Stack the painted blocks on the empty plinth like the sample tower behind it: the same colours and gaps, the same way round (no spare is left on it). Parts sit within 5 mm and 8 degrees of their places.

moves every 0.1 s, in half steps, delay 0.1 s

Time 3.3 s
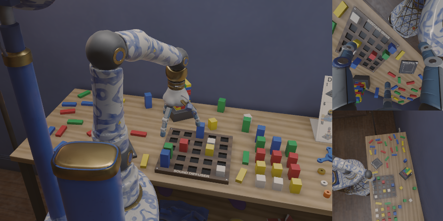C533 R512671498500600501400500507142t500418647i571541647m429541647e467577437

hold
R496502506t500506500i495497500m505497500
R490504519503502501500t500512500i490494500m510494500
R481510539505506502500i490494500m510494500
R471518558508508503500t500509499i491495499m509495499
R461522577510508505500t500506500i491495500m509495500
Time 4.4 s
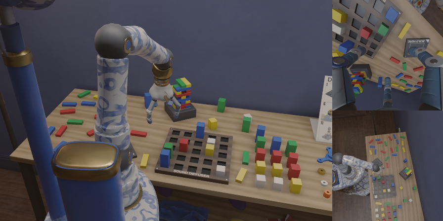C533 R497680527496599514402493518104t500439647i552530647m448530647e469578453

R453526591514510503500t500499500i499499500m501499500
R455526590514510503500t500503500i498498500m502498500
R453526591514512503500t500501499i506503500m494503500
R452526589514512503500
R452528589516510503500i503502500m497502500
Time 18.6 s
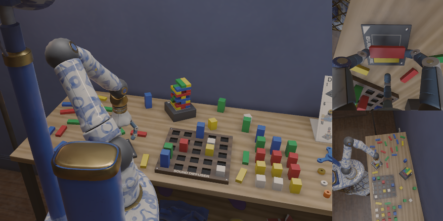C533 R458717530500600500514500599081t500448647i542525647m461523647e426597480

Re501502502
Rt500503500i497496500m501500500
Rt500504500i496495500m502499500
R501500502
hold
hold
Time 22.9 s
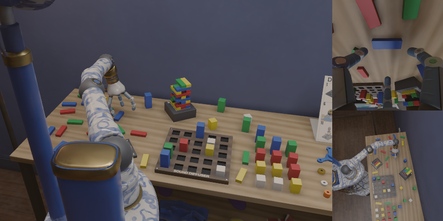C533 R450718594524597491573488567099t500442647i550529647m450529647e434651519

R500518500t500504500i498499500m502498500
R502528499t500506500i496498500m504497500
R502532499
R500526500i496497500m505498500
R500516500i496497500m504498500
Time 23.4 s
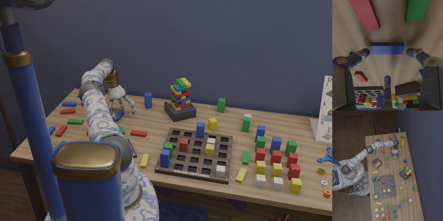C533 R450725594524597491573488567091t500447647i547527647m453527647e434653519

R500508500
Rt500502500
Rt500501500m502499500
Rt500504499i494496499m506496499
R500498500500498500500
R500486500t500505499i493496499m506497499
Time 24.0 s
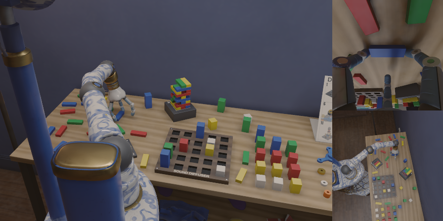C533 R450726594524597491573488567086t500448647i544526647m457525647e434654519

R500472496t500506500
R500458472500492500500t500504500i497496500m501500500
R501452446500484500500i498495500m499500501e419426445
R501456418500476500500t500502500i499495500m498501501e408418426
R502466399500470500500i499496500m498501501e413414413
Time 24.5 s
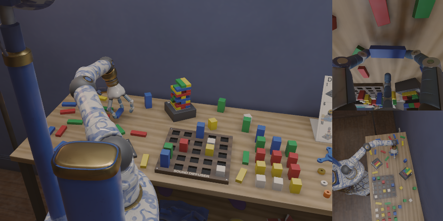C533 R450718589525597494568487572079t500450646i542526646m463522646e425644513

R502476388499468498500t500502500m498501500
R502484388499468498500i499497500
R504490387497468499500t500502500
R503494385497468499500e476432413
R502498386497468499500i498498500e484436414
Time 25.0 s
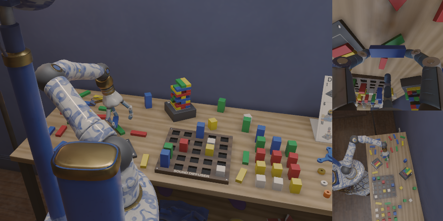C533 R451713560525597502544487589082t500449647i543525647m461523646e408621489

R502502388497468499500m499500500e498436417
R503508396497470499500e509442428
R504512409497474499500e514454441
R503514435497482499500
R501514463497490499500i498497500
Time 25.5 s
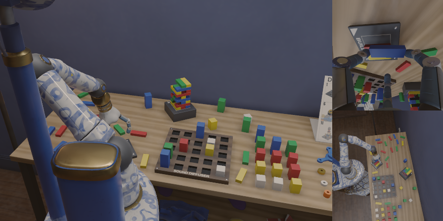C533 R451714534524597509519487597082t500449647i543526647m460523646e409604468

R499510485m501500500
R500502496500498500500
hold
hold
hold
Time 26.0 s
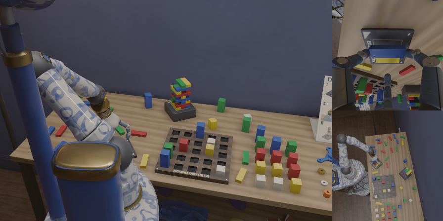C533 R452716527524597510512487598082t500449647i543526647m460523646e410602465

R500508500
R500516500
R500522500m499500500
R500526500t500501500i499498500
R502522499i500499500m499500500
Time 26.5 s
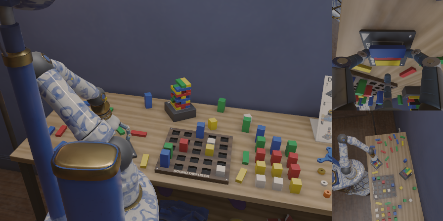C533 R452719527524597510512487598082t500449647i543526647m460523646e409603467

R504514500t500499500i501500500
R503506501t500499500i501501500m499501500
Rt500498500i502501500m498502500
Rt500497500i502501500m497502500
Rt500494500i505503500m493504500
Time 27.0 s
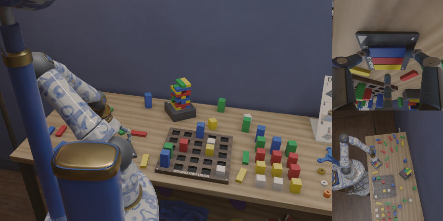C533 R452723527524597510512487598085t500448647i545526647m459523646e410604470

Rt500495500m492505500
Rt500497500i504502500m493504500
hold
hold
R500488500
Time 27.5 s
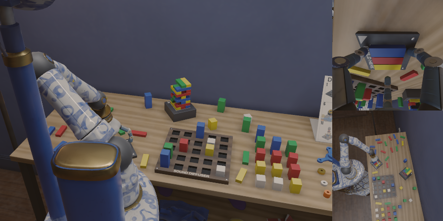C533 R452723527524597510512487598098t500442647i549529647m451528646e410604470

R496476501
R480466510499504503500
R461462521498510505500
R438468534498516505500e472522489
R421480545497520508500e467534502
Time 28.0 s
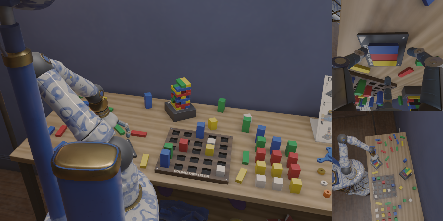C533 R448716529522597508516488598099t500442647i550529647m450529646e409603466

R410488551497522510500e471538513
R408494552498524511500e478538521
R410500549500522511500e482536526
R408504550500522511500e485538529
R410508549501522513500e489540532
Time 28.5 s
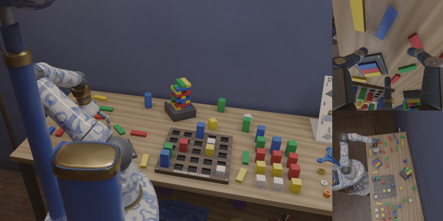C533 R426712541516599502534492594099t500442647i550529647m450529646e401614470

R408512552501524513500e490544536
R408514552501522513500e493544539
R412516550501522515500e495546538
R417518546502520512500e499544537
R426522541502518510500e502542533
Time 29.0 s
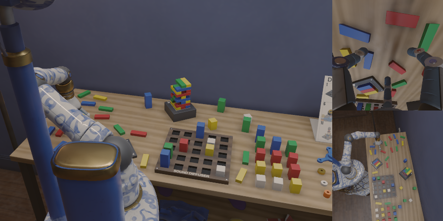C533 R401715554507600499554497584099t500442647i550529647m450529646e398626479

R449522528504514509500e502530527
R470518516503508507500e501518513
R488510509e500510506
hold
hold
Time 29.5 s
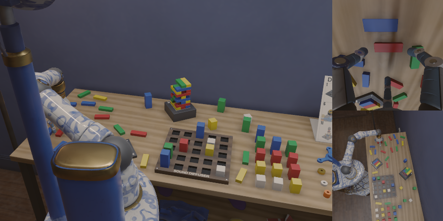C533 R386720562500600500564500577099t500442647i550529647m450529646e398634485

hold
hold
R503508501
R503516501t500505500i498498500m503498500
R503524501t500507500i496497500m505497500
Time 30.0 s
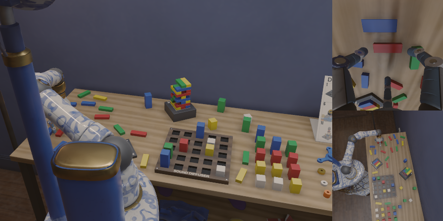C533 R386721562500600500564500577099t500442647i550529647m450529646e398635485

R503528501t500506500
R501524502i496498500m505497500
R500516500i496498500
R500508500
Rt500501500m503498500
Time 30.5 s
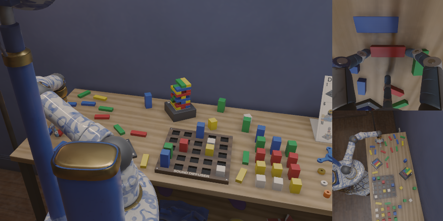C533 R386727563500600500564500577087t500448647i545526647m456525646e398638487

Rt500505500i495496500m506497500
hold
R500498500t500506500i494496500m505497500
R502488499
R504478499500502500500t500504500i496496500m501499500
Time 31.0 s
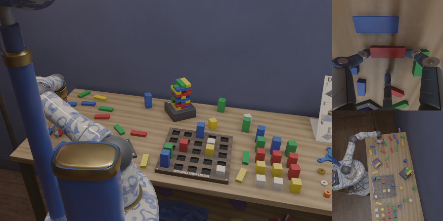C533 R386728563500600500564500577080t500450647i543526647m462522646e398638487

R517474489500508500500t500503500i498496500m499501500
R535474480500516500500t500502499m498501500
R557472470500524500500i499496499e498462471
R573474462499530498500m498501500e498460467
R578476458499534498500t500502500i499497500m498501500e503458469
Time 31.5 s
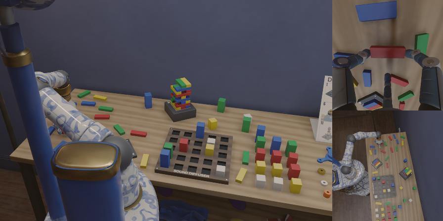C533 R394721559499600500573500569080t500450646i543526647m462522646e398630482

R580478457500536500500e506460472
R580482457498536501500i499498500e507466478
R582484458497534499500
R581486459499534498500
R582486456499536498500
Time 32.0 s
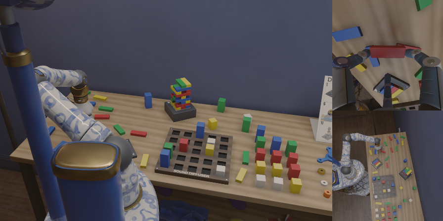C533 R416716547499600500591501542082t500450647i544526647m460523646e400619475

R582488456497536499500e511478489
R582488458497536499500t500501500e511482494
R581490459499534498500e511482496
R579494459499534498500e511486500
R575498461499532498500
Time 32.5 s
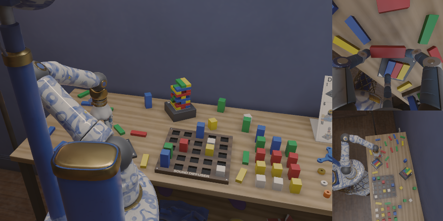C533 R438713535499600500600501509082t500449647i544526647m460523646e404612472

R564500465499528498500t500502500i498498500
R546504476497520499500
R525508486497510499500
R511506494499504498500
hold
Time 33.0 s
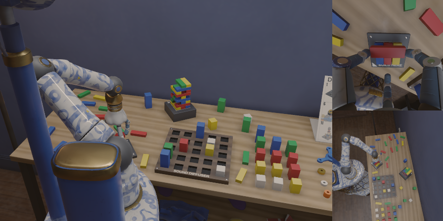C533 R453713527499600500599501487082t500449647i544526647m460523646e407609474

hold
R501500502
hold
hold
R500508500
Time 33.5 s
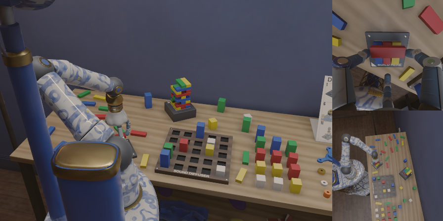C533 R453714527500600500599500487082t500449647i544526647m460523646e407610475

R499516498500502500500
R499524498
R500526500t500501500i499499500
R500522500
R500516500t500499500i501500500
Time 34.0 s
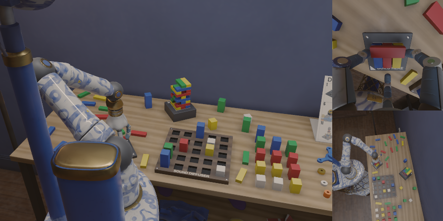C533 R453718527500600500599500486082t500449647i544526647m460523646e406612477

R500508500i501501500m499501500
Rt500498500i502501500m498501500
Rt500497500i503501500m497502500
Rt500494500i505503500m493504500
Ri505502500m491505500
Ri503501500
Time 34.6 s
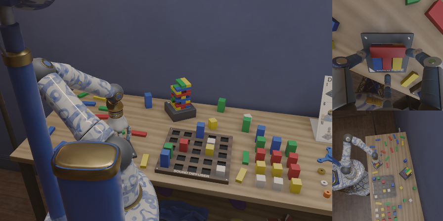C533 R453721527500600500599500486089t500446647i547528647m457525646e406612478

hold
hold
R500490500e496500495
R498478501e496496489
R483474513500504500500
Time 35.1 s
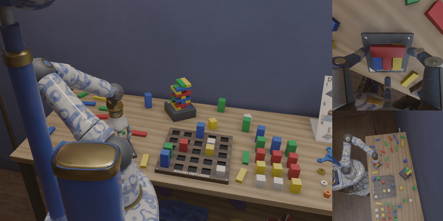C533 R453720527500600500599500486099t500442647i550529647m450529646e406612478

R462476529500508500500
R441480546500512500500
R427482560500516500500
R418486565500518500500e475538503
R413490569500520500500e476542509
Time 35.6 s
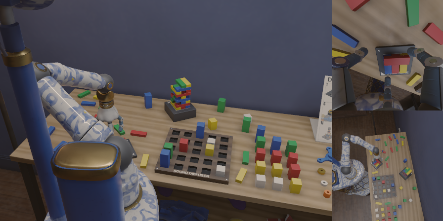C533 R441713537500600500597500477099t500442647i550529647m450529646e402615475

R413494569501520502500e483540517
R413498569501520502500e490540523
R413500569503520501500e494544528
R414502571503518501500e498546535
R415506569501518502500e505546541
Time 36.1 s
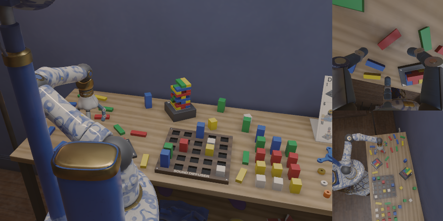C533 R417712556501600499591499459099t500442647i550529647m450529646e398627480

R415512569501520502500e510552550
R420520565503518503500e515552550
R430528559503514503500e521554550
R453528539501510504500
R476526522501506504500
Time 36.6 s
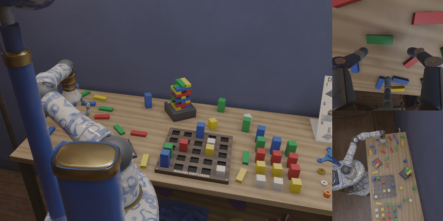C533 R397715572501600499584499446099t500442647i550529647m450529646e401642493

R490516508
hold
hold
hold
hold
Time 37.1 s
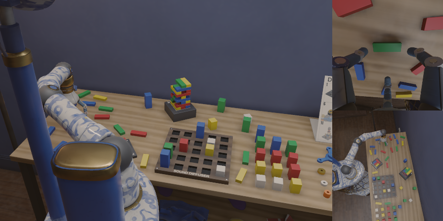C533 R392720576500600499582500443099t500442647i550529647m450529646e403646496

R500510500
R498520501500498500500t500504500i498499500m503498500
R498528501t500507500i496498500m505497500
R500532500t500506500
R500526500t500503500i496498500m505497500
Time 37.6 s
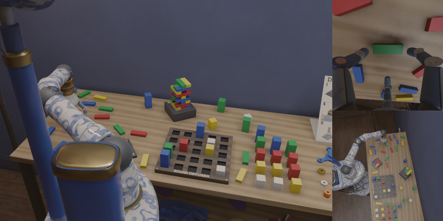C533 R391724576500600499583500444094t500445647i549528647m452528646e403647496

R500518500i496497500
Rt500501500
Rt500502500m503498500
Rt500505500i494497500m506497500
hold
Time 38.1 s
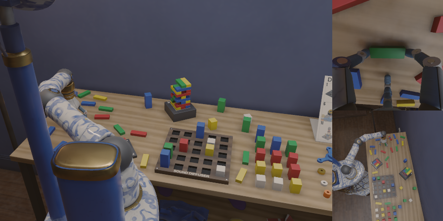C533 R391728576500600500583500444086t500448647i545526647m457525646e403649497

R500498500t500506500i493496500m505497500
R502486499i495495500
R505472496t500504500i497495500m501499500
R519462482500496500500i499495500m499500500
R540458465500492500500t500502499m498501500e478456459
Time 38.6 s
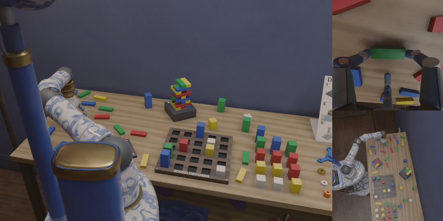C533 R391726576499600500583500444079t500450647i542527647m463521646e402647496

R559458448499488498500i499496499
R571466434499486498500m498501500
R577474428499484498500t500502500i499498499m498501500
R581480426499484498500e492448452
R582484428497484499500e498452456
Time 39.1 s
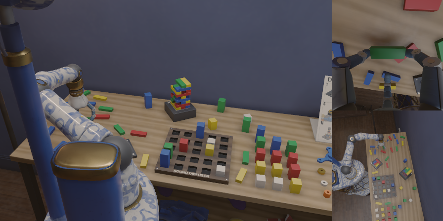C533 R407716561499600501589501453081t500450646i544526646m461522646e397632483

R582486428497484499500i498498500e503454463
R581488426499484498500e509454467
R581490426499484498500e512456470
R581494426497484499500
R580496429497484499500
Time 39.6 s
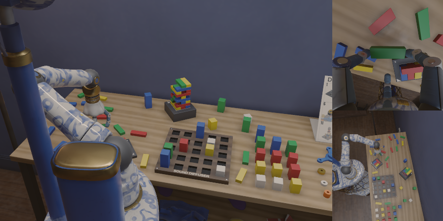C533 R430712541499600501595501467082t500450647i544526646m460523646e399618472

R582498428499484498500
R581500426499484496500e524466489
R577502432499486496500e522472496
R567506440499488498500m499501500e525476503
R548510458497492499500
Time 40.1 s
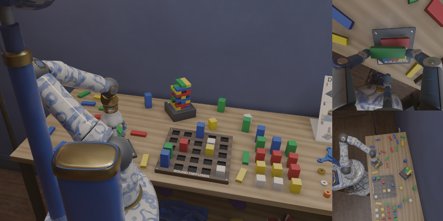C533 R451712521499600500598501482082t500450647i544526646m460523646e406607468

R529512476497494499500
hold
R505502496
R502500499m501500500
hold
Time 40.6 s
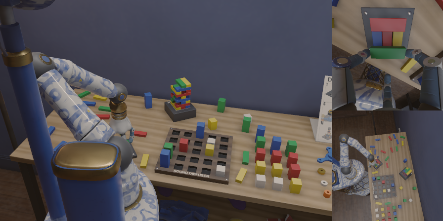C533 R458714515499600500599501486083t500450647i544526646m459523646e409605470

hold
hold
R498508501
R497516503
R497522503
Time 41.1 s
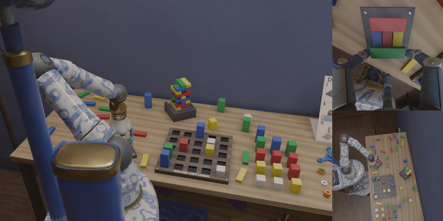C533 R458715515500600499599500486083t500450647i544526646m460524646e409605471

R499524503t500501500i499498500
R500522500i500499500
R500514500t500499500i501500500m499500500
R500506500i501501500m499501500
R500502500t500498500i502501500m498501500
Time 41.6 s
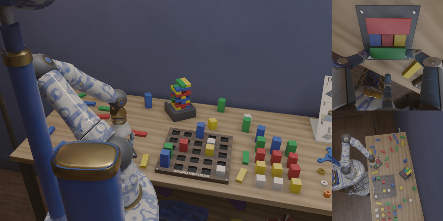C533 R458721515500600499599500486084t500449647i545526646m460524646e409608475

Rt500497500i502501500m497502500
Rt500494500i505503500m493504500
Rm491505500
Ri503501500m493504500
hold
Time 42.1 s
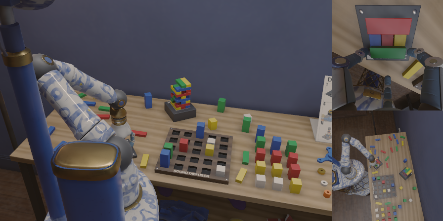C533 R458721516500600499599500486097t500443647i549529646m453528646e409608475

R500496500
R500486500
R504470499
R518446495497496499500e505480474
R536430493495492498500e510478477
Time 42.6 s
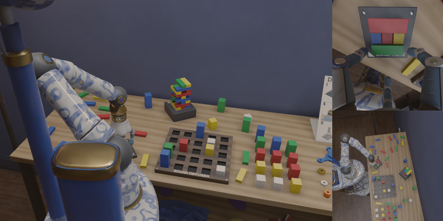C533 R458716515500600499599500487099t500443647i550529646m450529646e409606473

R558432489492490495500
R580442485489486493500
R595454481485482493500
R599466479484482491500
R604474480486480490500e537498548
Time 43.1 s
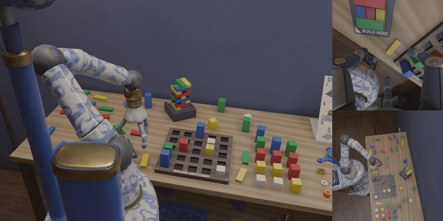C533 R475701512504600492600496498099t500443647i550529646m450529646e416600473

R605480477485480489500
R607486477485480489500
R605492479485480489500
R605496479486480486500
R607498477486480486500
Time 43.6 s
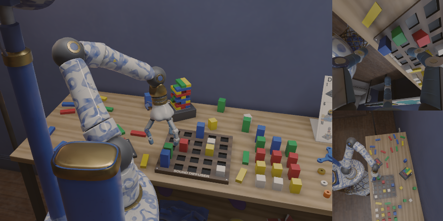C533 R504696505515597480598489518099t500443647i550529646m450529646e429599485

R605502477488480485500e547516544
R605506477488478485500e549518544
R605508477488478485500e554516541
R607512477490480485500e557516538
R605514477490480485500e560518535
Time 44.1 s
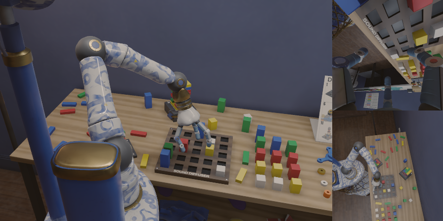C533 R536697498532591473590480540099t500443647i550529646m450529646e443602497

R603518478490478485500e563518532
R605524477492478484500e568518528
R602528476492480484500
R598532478494480483500
R597540478494480485500
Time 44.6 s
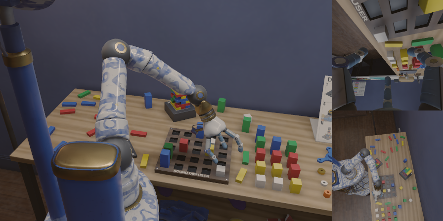C533 R562702493547584473579474556099t500443647i550529646m450529646e462607506

R585548481495482487500
R566554483496486489500
R540546491499492492500
R518532495500496496500
R504516499
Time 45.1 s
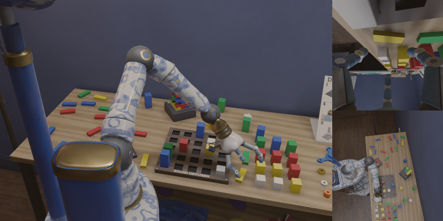C533 R582714488559577476568469567099t500443647i550529646m450529646e481615509

hold
R500502500
hold
hold
hold
R501508502
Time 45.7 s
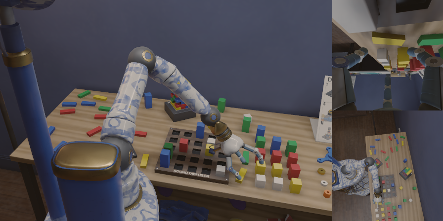C533 R583716488560577477567468567099t500443647i550529646m450529646e483616509

R501518504t500504500i497498500m503498500
R503528503t500506500i495497500m505497500
R503532501t500506500
R500526500t500503500i495497500m505497500
R498516501
